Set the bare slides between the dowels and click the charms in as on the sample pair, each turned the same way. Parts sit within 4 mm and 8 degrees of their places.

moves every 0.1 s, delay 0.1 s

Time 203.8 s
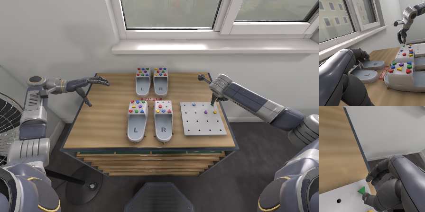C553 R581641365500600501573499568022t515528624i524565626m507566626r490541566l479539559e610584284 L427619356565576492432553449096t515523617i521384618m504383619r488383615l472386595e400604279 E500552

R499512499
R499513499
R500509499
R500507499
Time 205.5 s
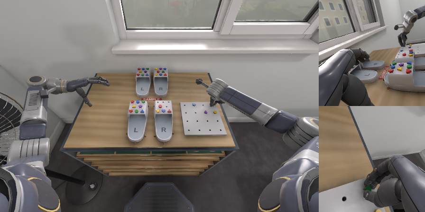C553 R580647365501600501573499568007t515534625i524554626m507557626r490541566l479539559e609587284 L427619356565576492432553449096t515523617i521384618m504383619r488383615l472386595e401604279 E500552

Ri499499499m499495498r500500497l500500498
R501500499i499498499
R501495499t501506499m500496499l500501498
R501493499
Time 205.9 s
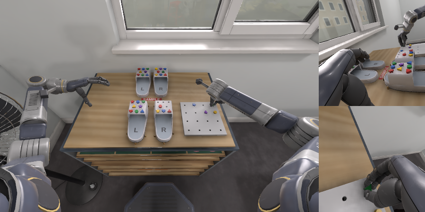C553 R580647365501600501573499568005t515535625i524554625m506556625r491541563l478539558e609587284 L427619356565576492432553449096t515523617i521384618m504383619r488383615l472386595e401604279 E500552

hold
hold
hold
Rm500497499r499500499
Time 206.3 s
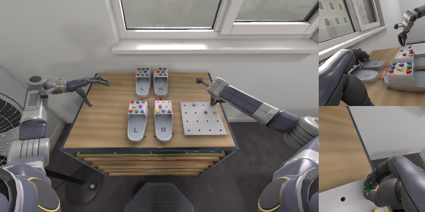C553 R580646364501600501573499568005t515535625i524554625m506556626r491541563l478540556e609586284 L427619356565576492432553449096t515523617i521384618m504383619r488383615l472386595e400604279 E500552

R501496499
R501491499
R500484499e502490503
R500477499500499500500e503486504
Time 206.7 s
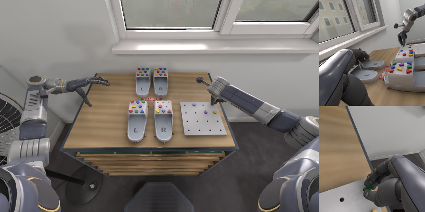C553 R580644364501600501573499568005t515535625i524554625m506556626r490540562l478540556e609586283 L427619356565576492432553449096t515523617i521384618m504383619r488383615l472386595e400604279 E500552

R495469499500494499500e505484502
R488461497500488500500e506482500
R475464494500484500500e503484502
R460477491500483500500e498489507
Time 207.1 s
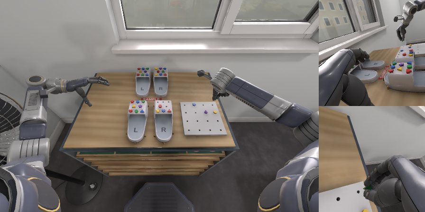C553 R578631364502600501567498574005t515535625i524554625m506556626r490540562l478540556e612578284 L427619356565576492432553449096t515523617i521384618m504383619r488383615l472386595e400604279 E500552

R450490490500482500500e492496512
R448496490500482500500e489499514
R447499489500482500500e487501515
R448500489500482501500e484502516
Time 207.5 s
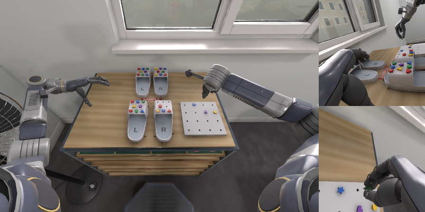C553 R558624361502600502545498589005t515535625i524554625m506556626r490540562l478540556e609575288 L427619356565576492432553449096t515523617i521384618m504383619r488383615l472386595e401604279 E500552

R448499489500482501500e482501517
R448499489500481500500e480500518
R448499489500482500500e479501518
R449499490500483500500e478500518
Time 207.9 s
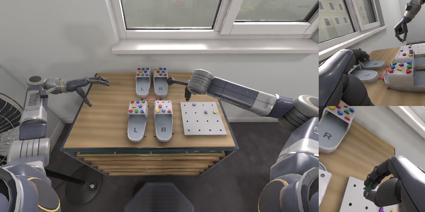C553 R535625356501600502518498598005t515535625i524554625m506556626r490540562l478540556e602576296 L427619356565576492432553449096t515523617i521384618m504383619r488383615l472386595e400604279 E500552

R455500491500487501500e476500517
R464502492500494501500e476501515
R475505494
R486508496
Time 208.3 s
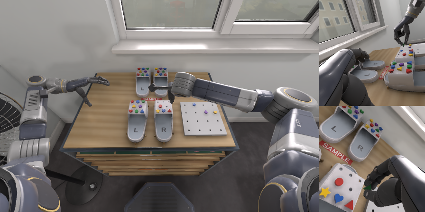C553 R515625353500600502500498600005t515535625i524554625m506556626r490540562l478540556e592576303 L427619356565576492432553449096t515523617i521384618m504383619r488383615l472386595e401604279 E500552

R494507498500500500500
R499503499
hold
hold
